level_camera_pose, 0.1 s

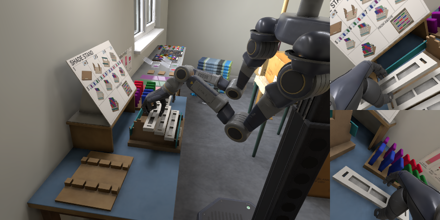R 39 602 1263, -3 100 1, -99 -4 14, 70, tips 15 4 124, 24 89 126, 6 89 125, -10 40 66, -21 39 60. L -27 480 861, -3 100 0, 99 3 -14, 39, tips 15 -19 124, 24 -73 126, 6 -73 125, -10 -43 56, -22 -42 51. Base. Camera 644, 2 47 88, 100 -5 0
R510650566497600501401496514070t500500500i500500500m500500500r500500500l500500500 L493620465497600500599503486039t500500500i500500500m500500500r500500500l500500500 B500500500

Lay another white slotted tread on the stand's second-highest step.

L494620478497600500599503486024t500486498i500506499m500507498l501501500
